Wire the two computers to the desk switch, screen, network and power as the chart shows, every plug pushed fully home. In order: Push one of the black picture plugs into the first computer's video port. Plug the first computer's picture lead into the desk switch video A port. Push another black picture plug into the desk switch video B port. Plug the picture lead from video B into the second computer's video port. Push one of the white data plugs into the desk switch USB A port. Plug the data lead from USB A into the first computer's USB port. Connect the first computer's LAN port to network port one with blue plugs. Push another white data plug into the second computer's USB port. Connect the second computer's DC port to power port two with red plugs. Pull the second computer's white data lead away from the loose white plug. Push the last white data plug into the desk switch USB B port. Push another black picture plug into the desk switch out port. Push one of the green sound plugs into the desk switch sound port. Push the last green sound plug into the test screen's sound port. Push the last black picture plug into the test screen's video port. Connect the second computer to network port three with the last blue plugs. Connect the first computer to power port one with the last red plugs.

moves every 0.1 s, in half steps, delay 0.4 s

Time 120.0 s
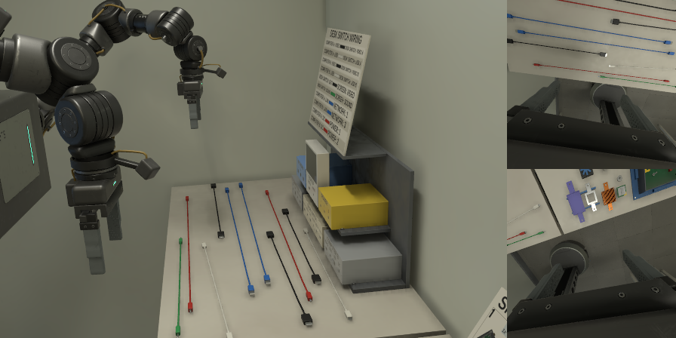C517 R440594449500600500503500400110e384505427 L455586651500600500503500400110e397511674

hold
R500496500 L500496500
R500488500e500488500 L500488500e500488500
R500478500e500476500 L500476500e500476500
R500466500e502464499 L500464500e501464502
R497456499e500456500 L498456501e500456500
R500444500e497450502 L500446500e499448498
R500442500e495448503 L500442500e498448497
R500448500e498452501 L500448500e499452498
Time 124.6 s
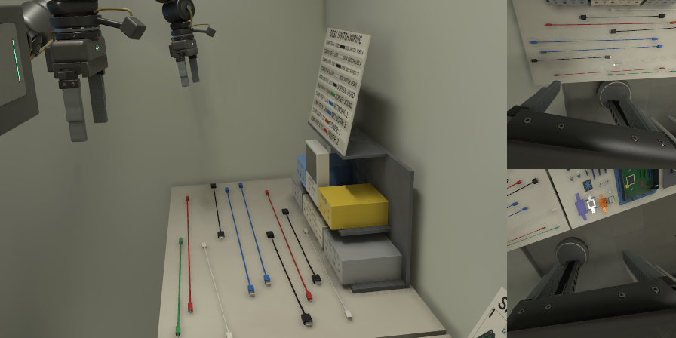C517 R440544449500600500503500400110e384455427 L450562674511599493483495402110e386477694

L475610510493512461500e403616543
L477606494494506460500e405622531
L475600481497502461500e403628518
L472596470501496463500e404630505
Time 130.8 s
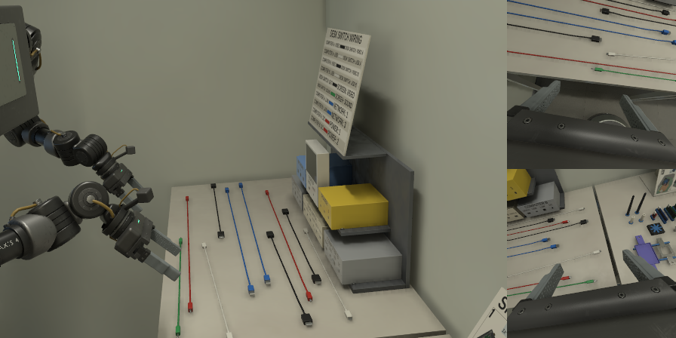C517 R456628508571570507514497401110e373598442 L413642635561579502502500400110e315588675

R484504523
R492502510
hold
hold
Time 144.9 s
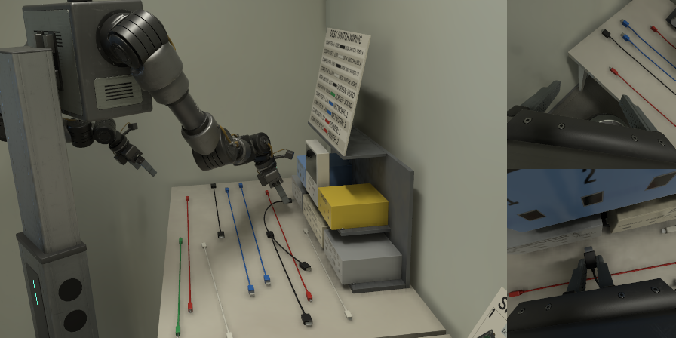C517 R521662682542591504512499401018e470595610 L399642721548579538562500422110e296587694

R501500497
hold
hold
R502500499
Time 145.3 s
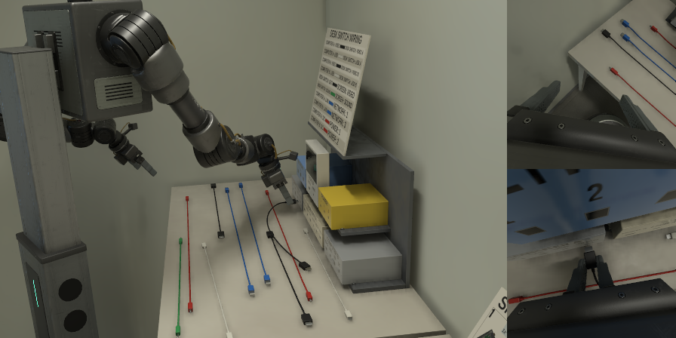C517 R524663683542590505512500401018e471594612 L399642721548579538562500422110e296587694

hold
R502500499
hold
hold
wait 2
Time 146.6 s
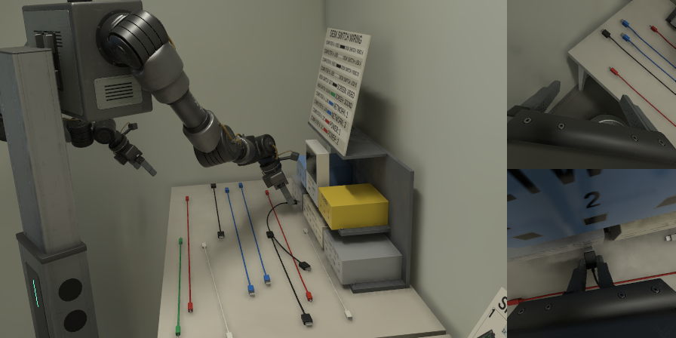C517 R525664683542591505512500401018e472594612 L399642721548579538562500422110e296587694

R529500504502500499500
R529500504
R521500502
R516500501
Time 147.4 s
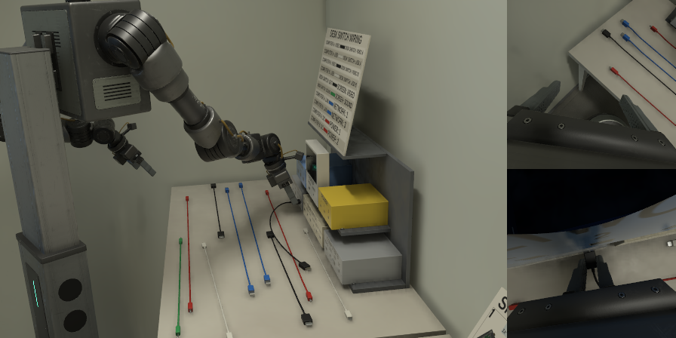C517 R528663683540591504512500401018e473591615 L398642721549579538562500422110e296587694

hold
R507500500501500497512
R506500501
R504500499
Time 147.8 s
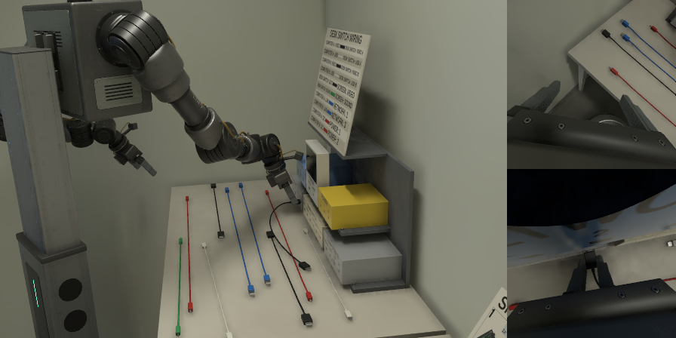C517 R528663683541591505512500401018e473592614 L399642721548579538562500422110e296587694

hold
hold
R494496499
R482486498
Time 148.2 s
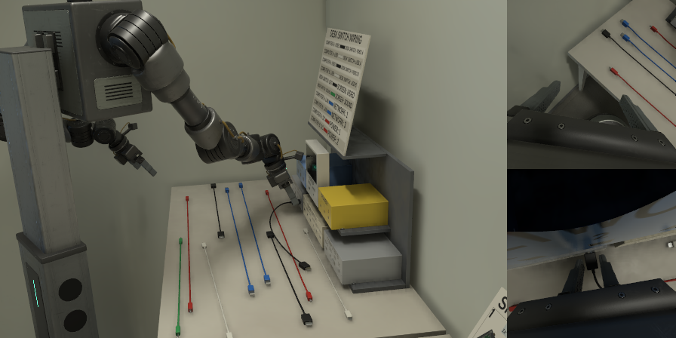C517 R528663683542591505511500401030e473592614 L399642721548579538562500422110e296587694

R463472496
R448460492
R443456484500502500504
R448466453500506500500
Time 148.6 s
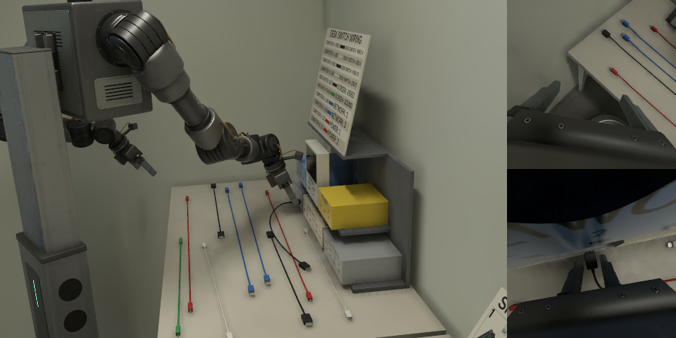C517 R528663683542590505512500401030e473592614 L399642721548579538562500422110e296587694

R459482424498510501500
R473496397498514501500
R484504389500516500500
R495508384500522500500
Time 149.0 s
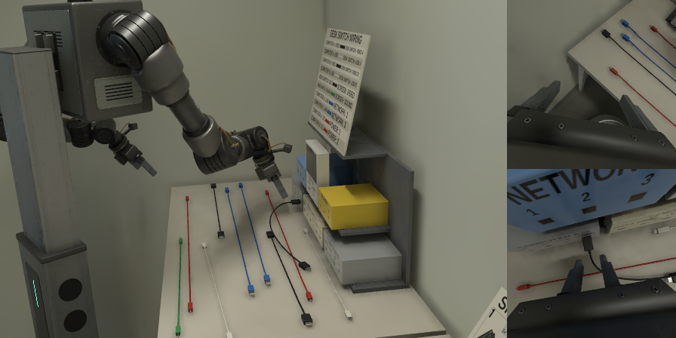C517 R518655681542590505511500401034e471597607 L399642721548579538562500422110e296587694

R502506380498528501500
R510504381498534501500
R516504382498538501500
R520504384500540500500
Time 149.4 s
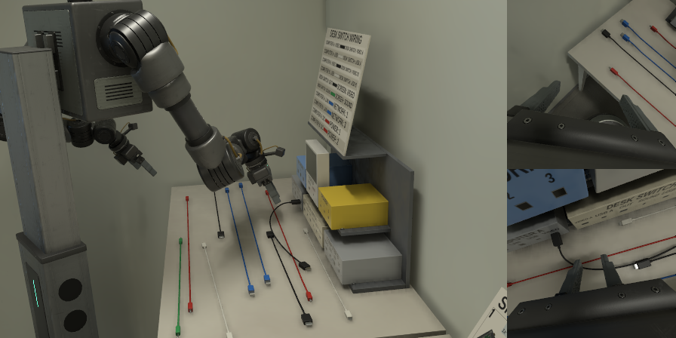C517 R513654661543590502502501400034e475602590 L399642721548579538562500422110e296587694

R523502385500542500500
R522502383500542500500
R519500387498540501500
R519502390497540499500
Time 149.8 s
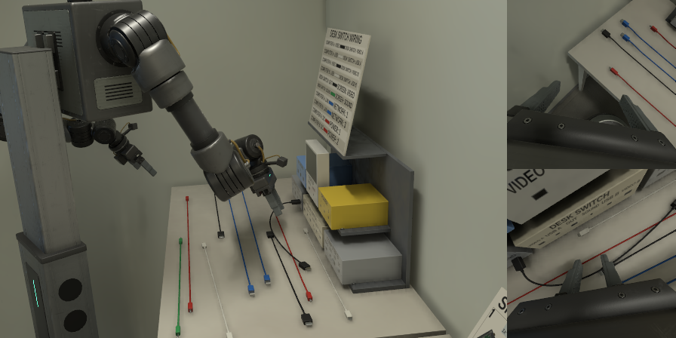C517 R515655638541591492480500402034e482602572 L399642721548579538562500422110e296587694

R519506394497540499500
R521510400500540500500
R520514409500540500496
R519516421500538500500
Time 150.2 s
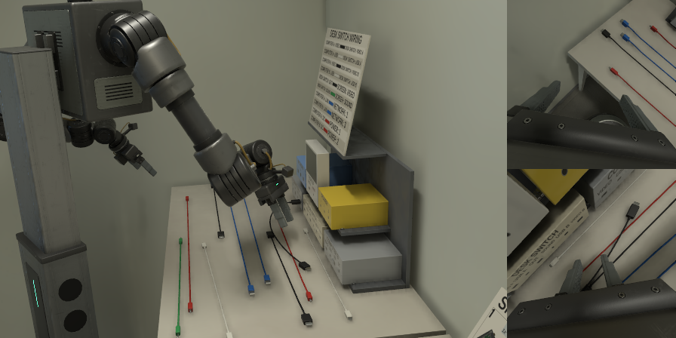C517 R519655616537591481454500411034e486600557 L399642721548579538562500422110e296587694

R519516429497538499500
R517516437498534501504
R514514447500530500500
R509508467500518500500
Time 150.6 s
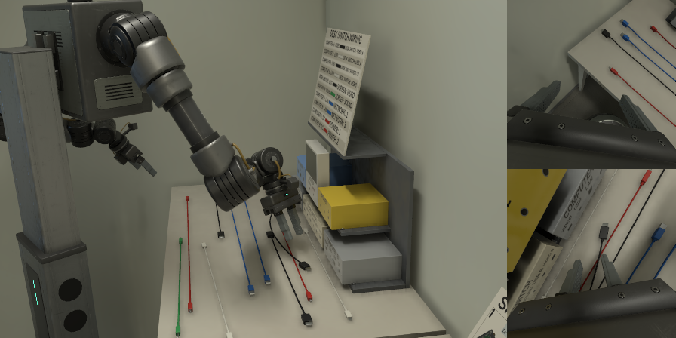C517 R523657597531591472432500427031e485599547 L399642721548579538562500422110e296587694

R503502486499508498500
R501500497
hold
hold
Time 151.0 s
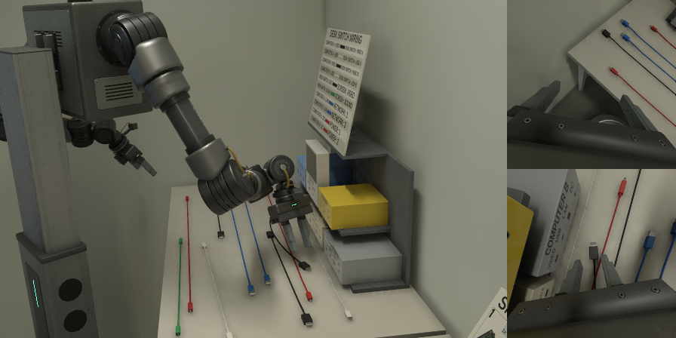C517 R526660585523591466417500444034e482600543 L399642721548579538562500422110e296587694

hold
hold
hold
hold
R499498503
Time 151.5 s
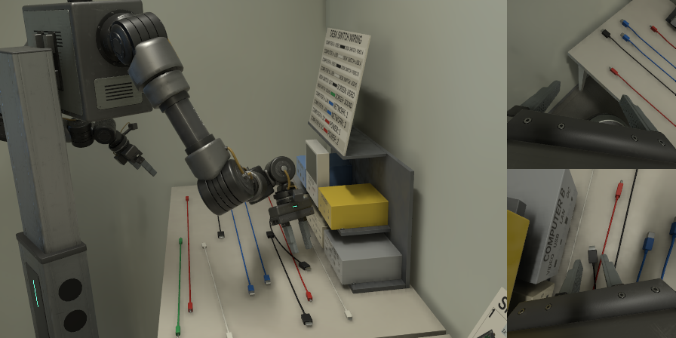C517 R526660584523591465416500445034e481599543 L399642721548579538562500422110e296587694

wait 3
R504514495
R505528489
R502536489
R502534492
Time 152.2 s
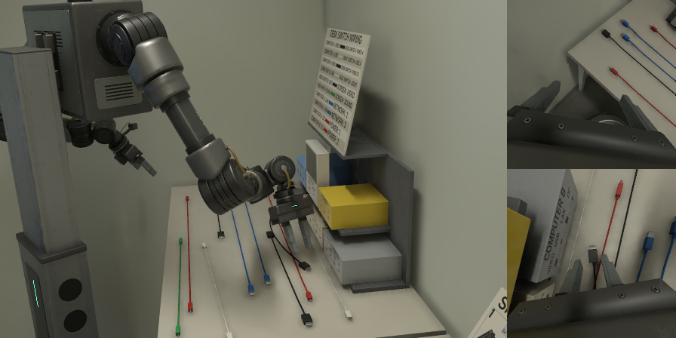C517 R526660585523591465416500445034e482599543 L399642721548579538562500422110e296587694

R501530497
R502524499
R500514500
R500506500
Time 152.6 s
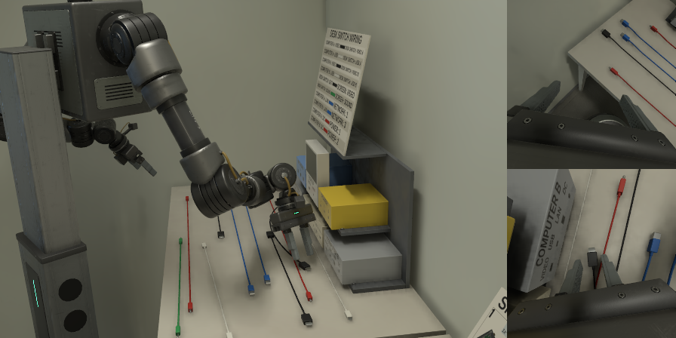C517 R527665583523591465416500445034e477602545 L399642721548579538562500422110e296587694

hold
R500500500500498500465
hold
hold
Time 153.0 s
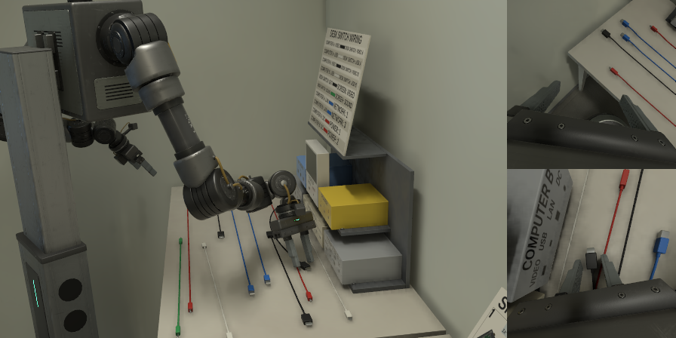C517 R527669583523591465416500445034e472605548 L399642721548579538562500422110e296587694

hold
hold
hold
hold
hold
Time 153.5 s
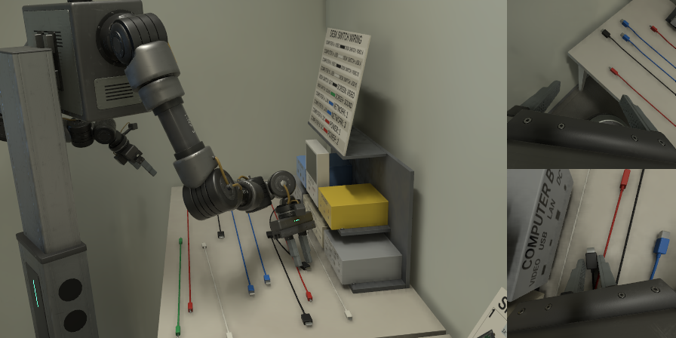C517 R527670583523591465417500445019e472605548 L399642721548579538562500422110e296587694

R496480505
R489460512500496500500
R484450533500486500500
R479456554501476502500
R478458578501468502500
R478462591500462500500
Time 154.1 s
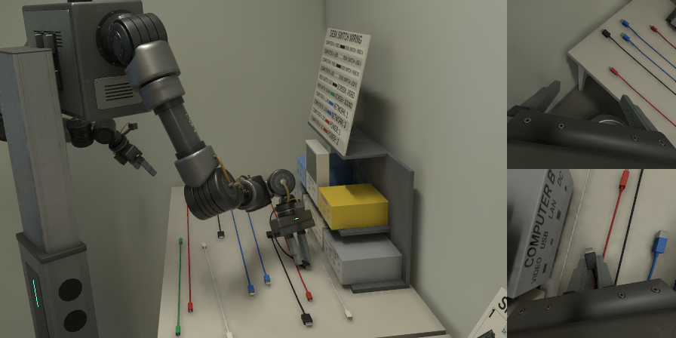C517 R527667584524591465417500444018e473605548 L399642721548579538562500422110e296587694

R480470601500458500500
R482480605500458500500
R484490608501458502500
R487494611500458500500
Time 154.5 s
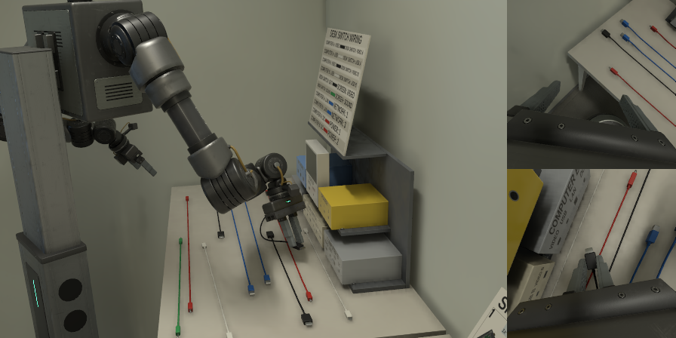C517 R523659595529591470428500431018e483599545 L399642721548579538562500422110e296587694

R487498611500458500500
R487498611500458500500
R488498610501456502500
R490498609503458501500
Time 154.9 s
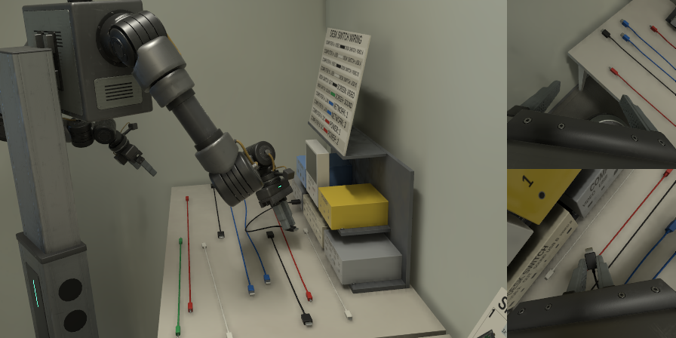C517 R519655615537591479450500413018e487599554 L399642721548579538562500422110e296587694

R490500609502458499500
R491500606502458499500
R501506604500460500500
R515516592500466500500
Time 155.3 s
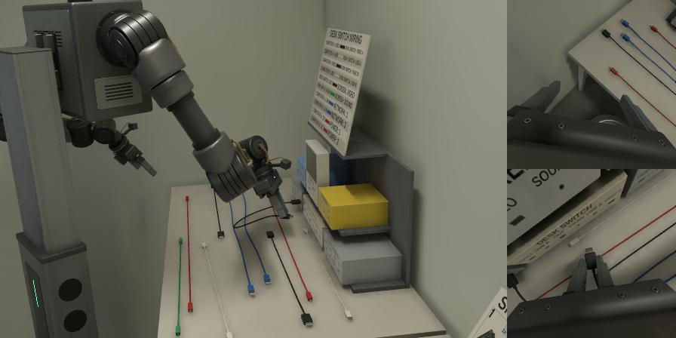C517 R517655637541591490477499403018e484601568 L399642721548579538562500422110e296587694

R533528562502478499500
R545534530503490501500
R548530506
R542520500
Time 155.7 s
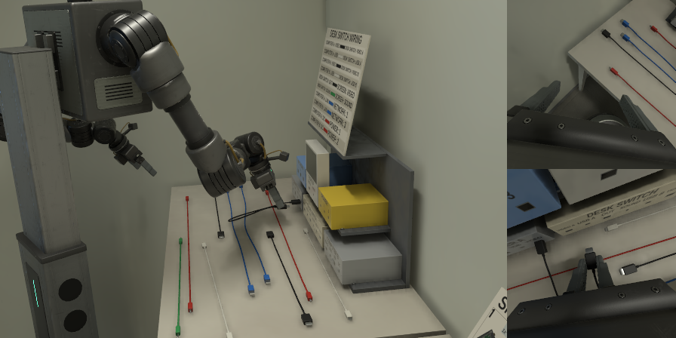C517 R516656658542591501504499400018e477603582 L399642721548579538562500422110e296587694

R526508499
hold
R502500499
hold
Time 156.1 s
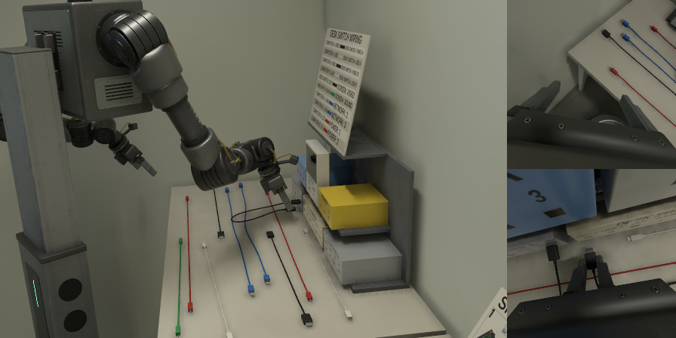C517 R524661664542591505512500401018e472603591 L399642721548579538562500422110e296587694

hold
hold
R506500501
R508500502
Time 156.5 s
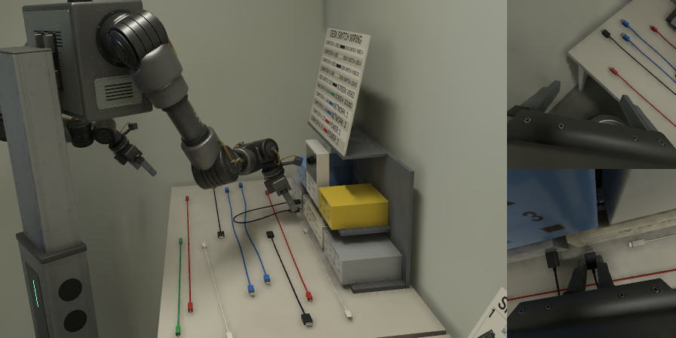C517 R526662664542591505511500401018e472603593 L399642721548579538562500422110e296587694

R514500503
R516500501
R520500501
R523500501
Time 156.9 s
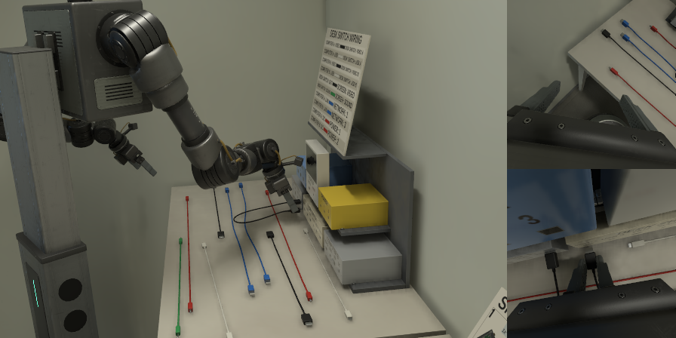C517 R527662664542591505511500401018e472603593 L399642721548579538562500422110e296587694

R527500503
R529500504
hold
hold
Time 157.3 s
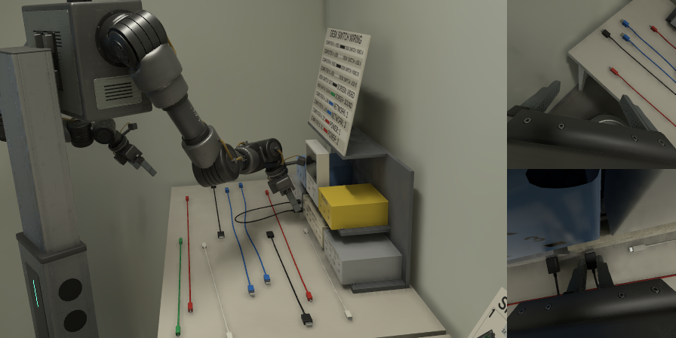C517 R529662665541591505511500401018e473602594 L399642721548579538562500422110e296587694

R514500503
R508500502
R507500500
hold
hold
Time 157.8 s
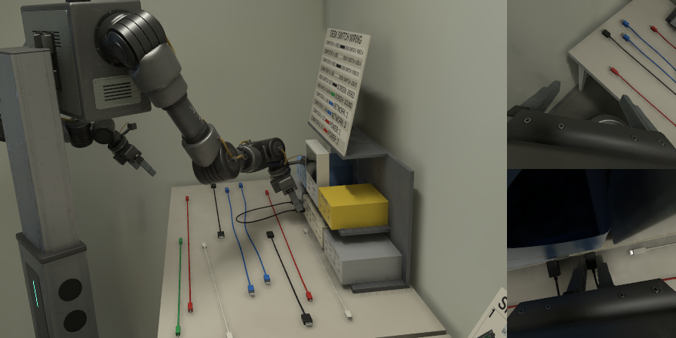C517 R530662665540592504511500401018e473601596 L398642721548579538562500422110e296587694

hold
R506500501501500497512
hold
R503500501
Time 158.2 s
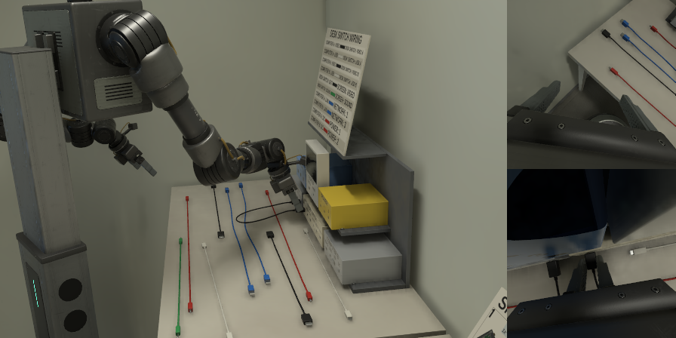C517 R530662665541591505511500401018e473601595 L399642721548579538562500422110e296587694

hold
hold
R494496499
R479486498
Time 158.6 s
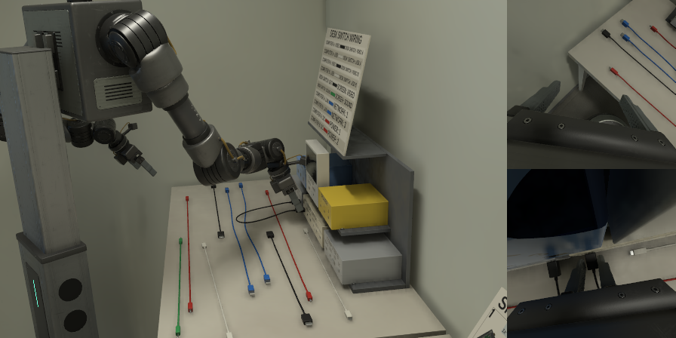C517 R531662665542591505511500401029e473601595 L399642721548579538562500422110e296587694

R461470496
R444456493
R437450493500500500507
R427452492
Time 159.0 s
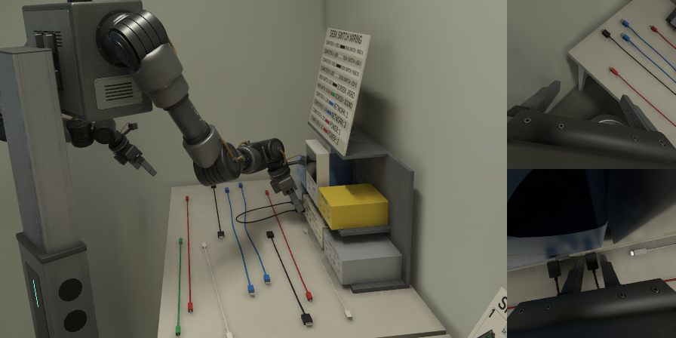C517 R530662665542591505511500401030e473601595 L399642721548579538562500422110e296587694

R419454492
R421462491
R431470492
R457484493
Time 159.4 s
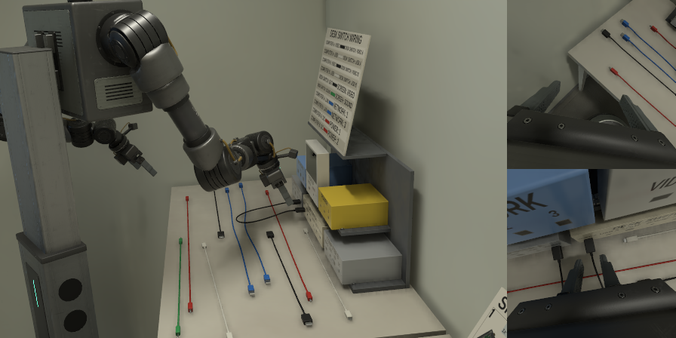C517 R521655664542590505512500401031e474603589 L399642721548579538562500422110e296587694

R482492498
hold
hold
hold
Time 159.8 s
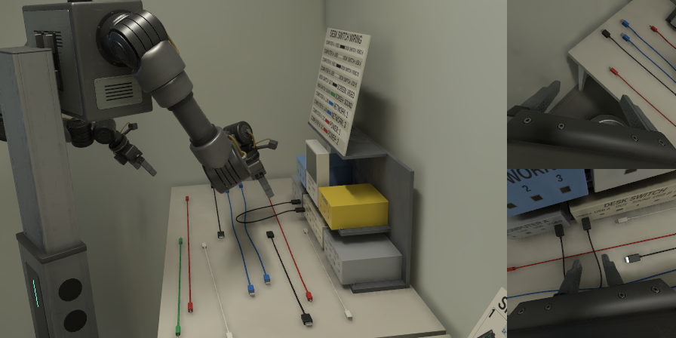C517 R506647662542590505512500401037e480601584 L399642721548579538562500422110e296587694

R507498500501496497500
R522494504500488490500
R543488507502478479500
R561482511504466471500e542482459
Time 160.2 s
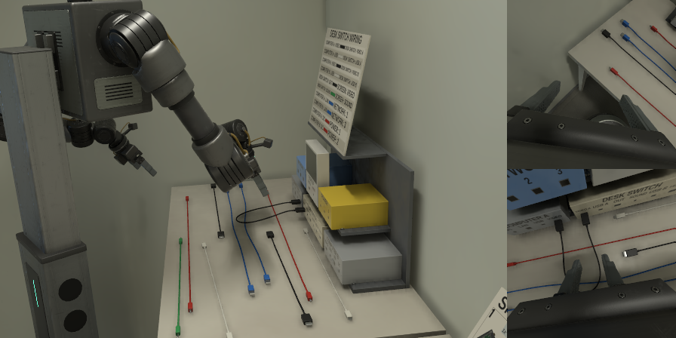C517 R503646662542591505512500401037e481600584 L399642721548579538562500422110e296587694

R568478514506452467500e555474443
R562478513505438465500e563466430
R545484505505428468500e570454422
R522498492500422476500e572446414
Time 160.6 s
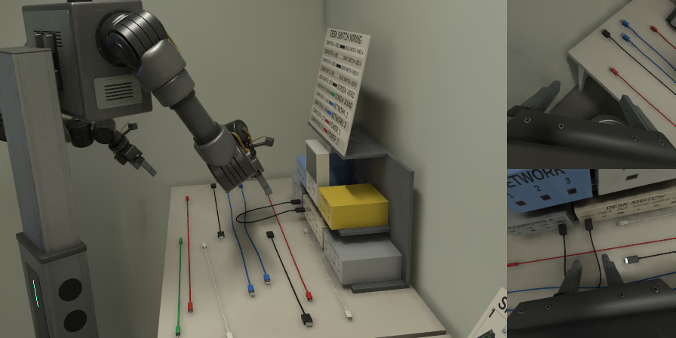C517 R507645663548587509519500402037e484599583 L399642721548579538562500422110e296587694

R496516469494420487500e569438409
R474534440486420500500e560434408
R458544410479426512500e551430409
R449548387476436521500e544430416
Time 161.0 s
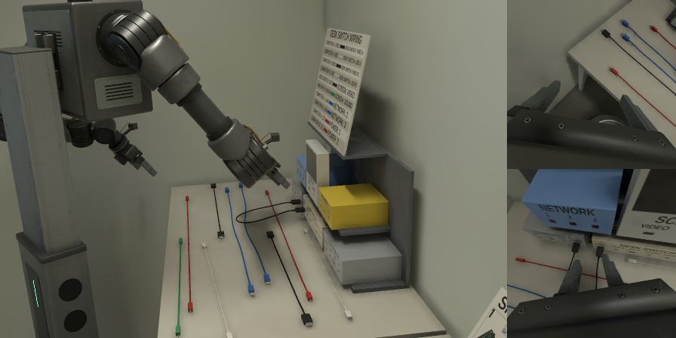C517 R519641665559574532554494416037e496593571 L399642721548579538562500422110e296587694

R447544374472448526500e534436426
R451536373472460526500e526444439
R461524394476472521500e517456454
R473516422483482517500e511468470
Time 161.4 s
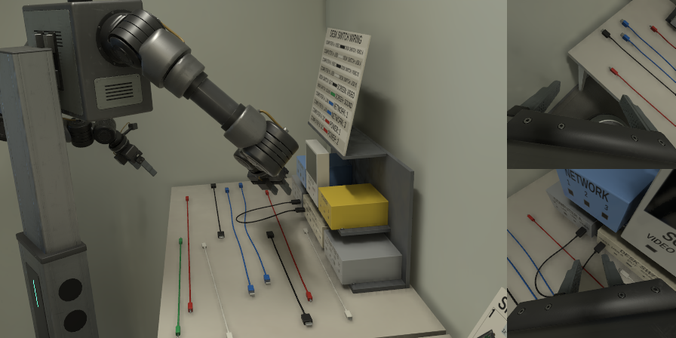C517 R516646655538576553588487455037e508580554 L399642721548579538562500422110e296587694

R483508458
R495502486
R499500498498500501500
hold
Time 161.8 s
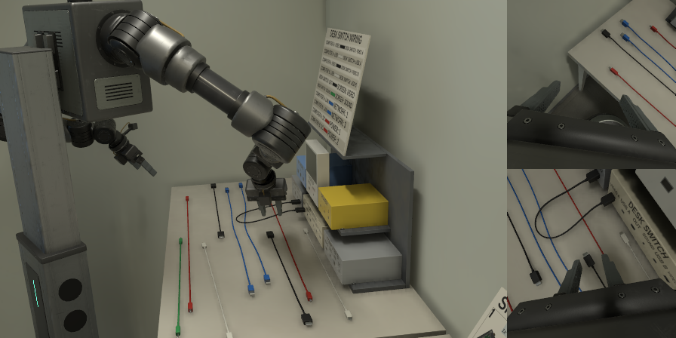C517 R507653632511588546598496483037e514569541 L399642721548579538562500422110e296587694

hold
R502514518500490500497
R504528534500482500500
R505540545500478500500
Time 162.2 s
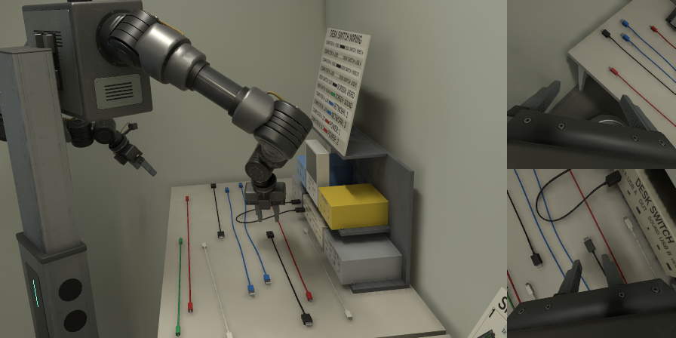C517 R505654626506590542599500487037e514567539 L399642721548579538562500422110e296587694

R505544543500480500500
R502548528500488500500
R501550512
R497544499
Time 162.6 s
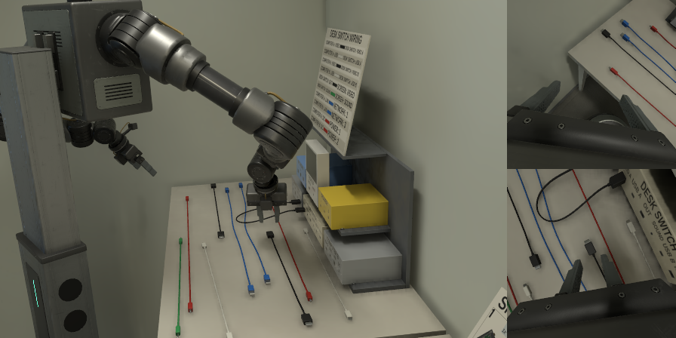C517 R505657629503590542600500493034e514569542 L399642721548579538562500422110e296587694

R499534498500500500500
R500520500
hold
hold
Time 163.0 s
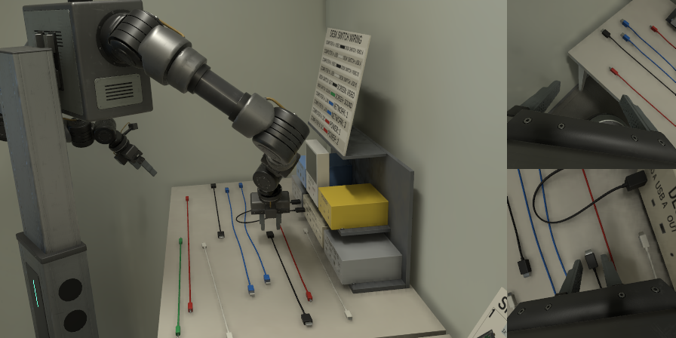C517 R506666635499591542600500502034e513574550 L399642721548579538562500422110e296587694

R500502500500500500465
hold
hold
hold
